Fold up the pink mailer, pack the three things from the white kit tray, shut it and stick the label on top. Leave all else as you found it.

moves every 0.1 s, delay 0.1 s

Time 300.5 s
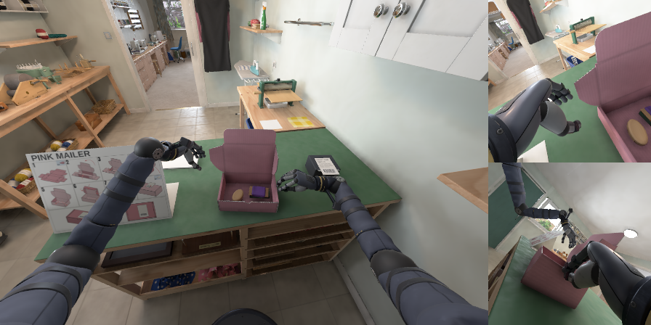C542 R539632358419558509442418502000t513541624i522548625m503556627r487547622l472549609e593615280 L456609377539591513497516401050t515486625i521421626m504420625r488420622l473418609e402605281 E497542

Ri500499499
hold
L500501500
hold
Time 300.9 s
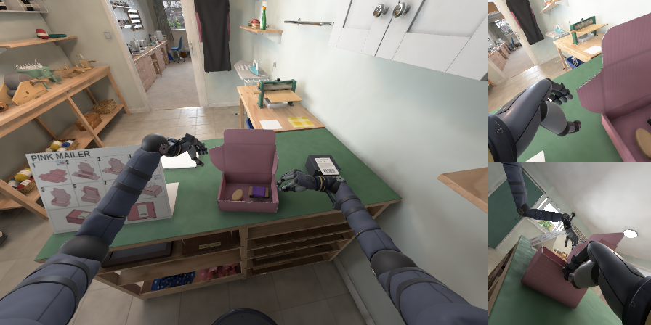C542 R539632358419558509442418502000t513540624i522547625m503557627r487547622l472549609e592615280 L457610382538591514497516401050t515486625i521421626m504420625r488420622l473418609e406604286 E497542

hold
L501502501
L500503502
hold
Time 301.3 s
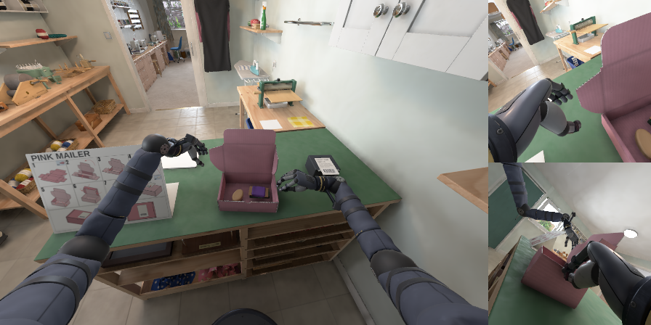C542 R539632358419557509442418502000t513540624i522547625m503557627r487547622l472549609e592615280 L457611382538591514497516401050t515486625i521421626m504420625r488420622l473418609e406604285 E497542

hold
R498506499497499498500 L500501501
R498503499496499498500t501502499i501502501m501493498r500501500l500502500
R498501499496500499500t501496500i501508502m501498498r500507500l499507500
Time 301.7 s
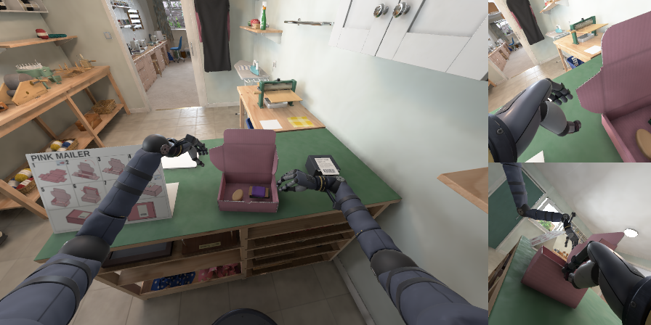C542 R539632358419558507442419503000t513540624i522547625m503557627r487547622l472549609e593615280 L457611382538591514497516401050t515486625i521421626m504420625r488420622l473418609e406604285 E497542

R498501499497500499500i501509502m501499498r500508500l500509501
R498501499t501491500i501514501m500506499r500511500l500511500
R498500499499499500500i500512501m500505499r500508500
R497500500t501496500i500508498m500505499r500506500l500505499
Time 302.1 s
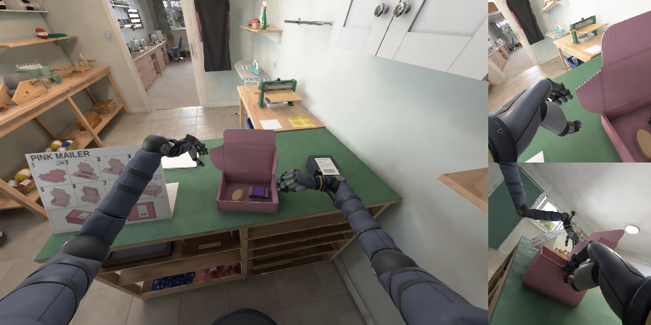C542 R538632357419559506441419506007t514535624i523556627m504558626r487557622l472559610e593615280 L457611382538591514497516401050t515486625i521421626m504420625r488420622l473418609e406604285 E497542

R497501500i499504499m500501500l500503500
R497503500i499501499
R498505500i499500500
R499508500m500499500
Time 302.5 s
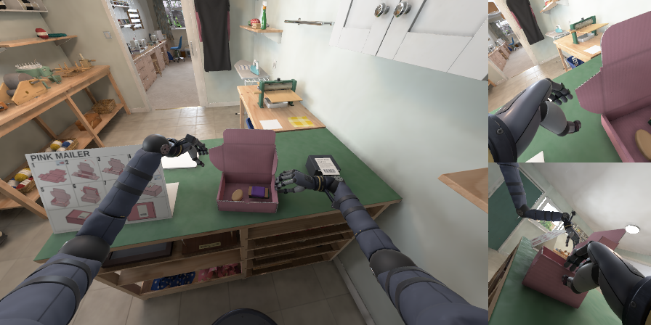C542 R537632358419558505442419505015t514532624i522562625m504562626r487561622l472563609e592615281 L457611382538591514497516401050t515486625i521421626m504420625r488420622l473418609e406604285 E497542

R498511500t501501501
R498510500499500499500i499498500m500497499
Rm500495499
R497509500t500501500i499496500m500493499
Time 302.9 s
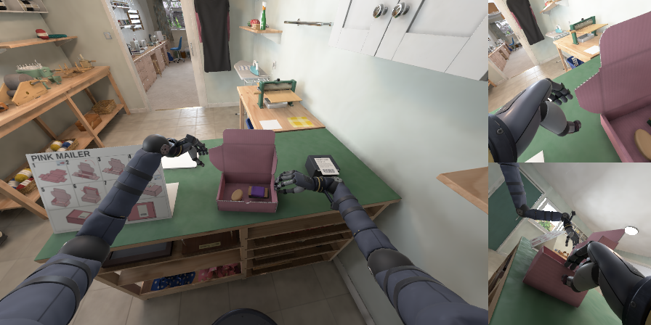C542 R537633358418557506443418505016t515533625i521563626m504565626r487561622l472563609e591615281 L457611383538591514497516401050t515486625i521421626m504420625r488420622l473418609e406604286 E497542

Rm500492499
Ri500495499m500491498 L502501501499500499500
Ri500494499 L513500497497502494500
Ri500494498m501490497 L524500491495504490500
Rm501490497 L517501479496503489500
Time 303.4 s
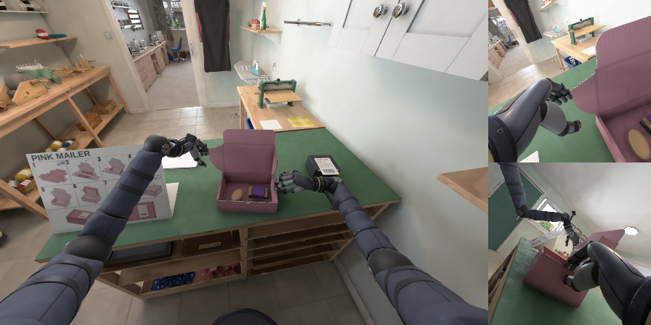C542 R537633358418557506443418505015t515533624i521562626m504564626r487561622l472563609e591615281 L463610380546589509496513401050t515486625i521421626m504420625r488420622l473418609e408605286 E497542

Rm501489497 L504501469498501490500
Ri500494498 L501503464500500494500
Rm500488496 L508505466501499497500i500501499e488513474
L515506475505498495500i500502499
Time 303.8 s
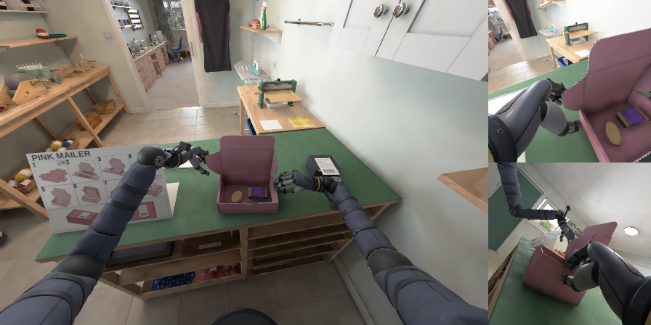C542 R537633358418557506443418505014t515533624i521561625m504564627r487561622l472563609e592615282 L466611366554584509497513401051t515486625i521419626m504420625r488420622l473418609e404611275 E497542

Rm500486495 L520505485510497491500
R501510500 L525502498512496489500
Rm500485494 L528500508513496490500i500503500m500501500
Ri499494499m500485493 L529500515514495492500i500504500
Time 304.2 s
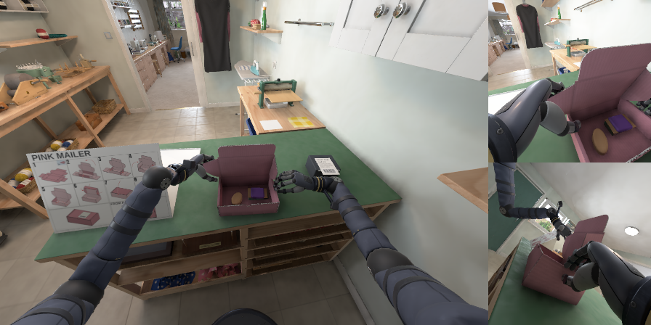C542 R537633358418557505443418504014t515533624i521561625m504564627r487561622l472563609e591615282 L474611363563574524504527404051t515486625i521419625m504420625r488420622l473418609e407618268 E497542

Rm501484493 L528502518515493494500
R500510500m501484492 L526505523514494496500
Ri500494498m501483492 L525509527512496496500
L524515531511496496500i500499500
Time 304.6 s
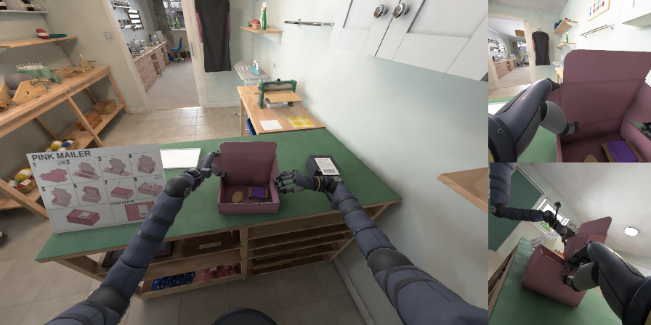C542 R537632359418557506443418504010t515533624i520558625m504559624r487561622l472563609e592615282 L485611373566560545516547413049t515486625i521422625m504421625r488420622l472418609e423626266 E497542

L523519531511494497500
Ri500499500m501490497 L518521526507495498500l500501500
Ri501500500 L513520518503497499500
Ri501501500m501492499 L504510500498500500500i500501501
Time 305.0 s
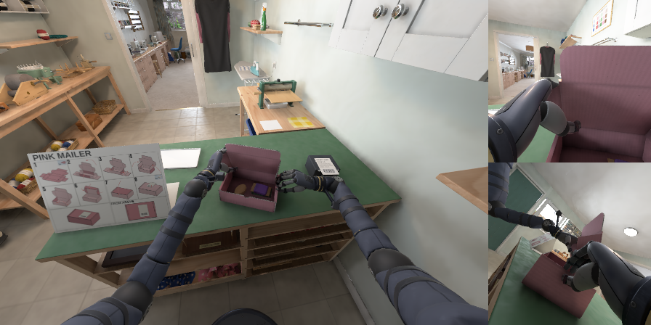C541 R538632359418557507443418504008t515533624i521557624m504556621r488560621l472563609e591615282 L490614383565552555522556421050t515486625i521420625m504421625r488420622l472418609e432628268 E497542

Ri500501500m501493500 L497502480493503501500l501500500
Ri500502500m501494500 L491496468490505502500e470500488
Ri500501501m501494501 L488493464488505504500e464495490
Ri500501501m500493500 L484494467487506507500e462490495
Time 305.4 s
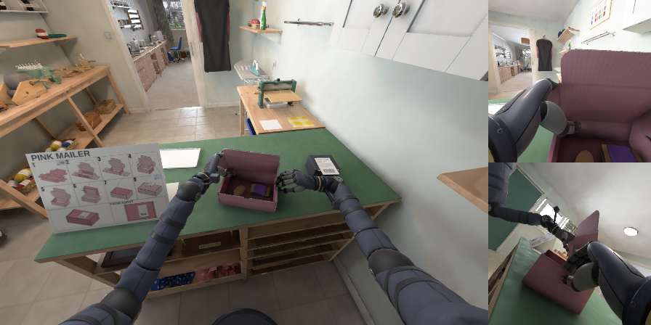C542 R537632358418557506443418504011t515534624i521559625m505559624r487561622l472563609e592615281 L487614372566559547518548414050t515486625i521420626m504421625r488420622l473418609e427628264 E497542

Rm500492499 L480496473487506510500i501501500
L476497479487505510500
Ri499497499m500489496 L473495483488504510500
Ri499496499m500488495 L469492486489504509500
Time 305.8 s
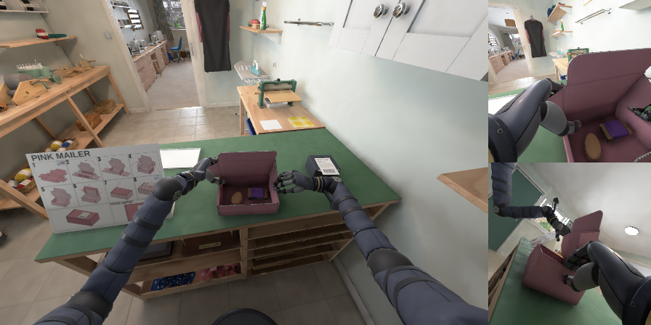C542 R537633358418557505443418504015t515534624i521563626m505564628r487561622l472563609e591615281 L478612360561574530506533406051t515486625i522420626m504420626r488420622l473419609e412623263 E497542

Rm500486494 L468489489491503508500i499502499
Ri500495498m500486493 L479493495
Ri500494498m500485493 Li499503499
Rm500485492 L501501501
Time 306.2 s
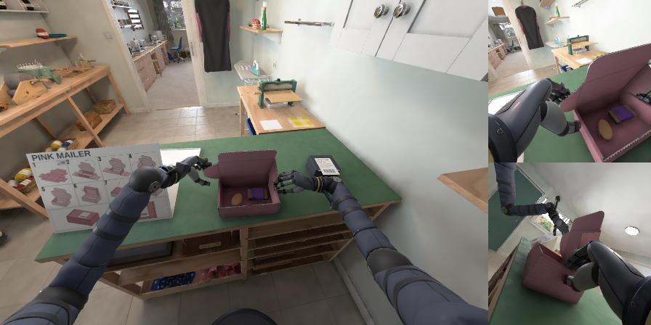C542 R537633358418557505443418504014t515534624i521562626m504563627r487561622l472563609e591615282 L467609356555581521501524403051t515486625i521420625m504421626r488420622l473419609e401616265 E497542

Ri500494499 Li500503500
Rm501485492
Rm501484492 L500503503499499501500
Ri500494499m501484492 L493513508497495503500
